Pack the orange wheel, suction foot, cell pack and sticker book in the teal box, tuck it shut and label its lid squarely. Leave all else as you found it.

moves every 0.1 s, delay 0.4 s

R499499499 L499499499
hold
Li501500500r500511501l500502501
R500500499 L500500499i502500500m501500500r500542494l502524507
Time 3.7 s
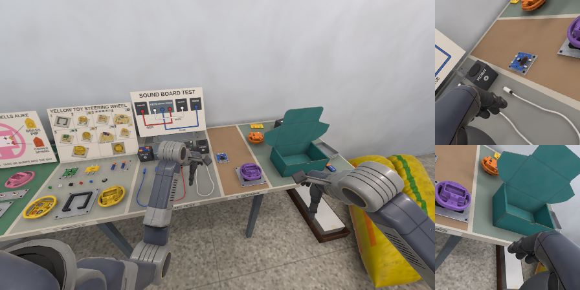C538 R569608323500600500525500597096t515488623i521606624m504606625r487607622l472604602e614596252 L476630370500600500475500403096t515512623i521394624m504394625r487393622l472396602e454627287 E515538

Lm502500500r502564467l506554496
Li502500500r503552448l507562468
Lr502525456l504538454
Ll502512462
Lr500500495l500500484
Lr500499495l501500495
hold
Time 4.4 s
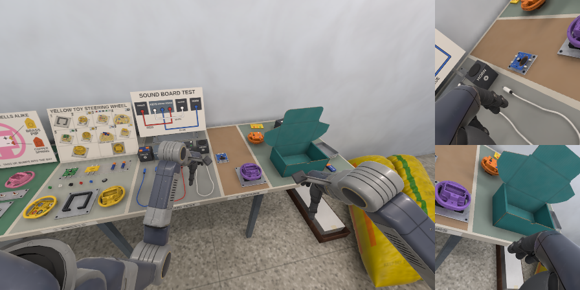C538 R570608323500600500525500597096t515488623i521606624m504606625r487607622l472604602e614596252 L476630370500600500475500403096t515512623i524395624m506394625r490461575l478462577e454627287 E515538

Ri501500500r500489501l500498501
Ri502500500m501500500r500458494l502476507 Ll500500499
Rm502500500r502436467l506446496
Rm502500500r503448447l507438468
Ri501500500r502475456l504462454
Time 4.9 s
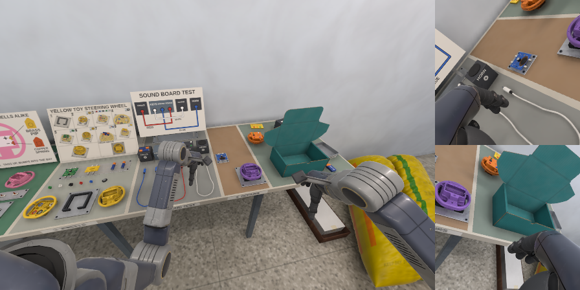C538 R570608323500600500525500597096t515488623i521606624m504606625r487606622l472604602e614596252 L476630370500600500475500403096t515512623i524395624m506394625r490460567l479461560e454627287 E515538

Rr501496479l502488462
Rl500500484
Rt500501500i500499500m500499500r500501495l501500494
R497504490t500509501i500488501m500491500
R492512476501500501500t500511501i500485501m500488500
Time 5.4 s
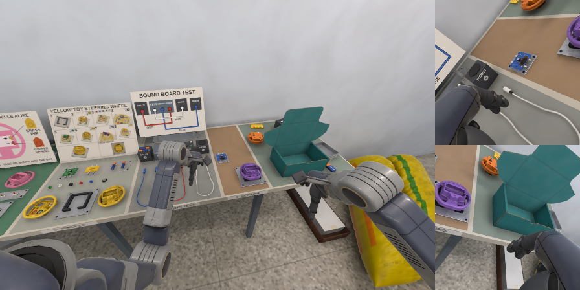C538 R570608323500600500525500597096t515488623i524605624m506606625r490539571l478539565e614596252 L476630370500600500475500403096t515512623i524395624m506394625r490460566l479461560e454627287 E515538

R489517465t500515501i500487500m500488500
R488519461500502500500t500507500i500495500m500490500e496518474
R487518464t500506500i500497500m500495500
R488516470499502499500m500499500
R492510480t500507500i500496500m500499500r500500499
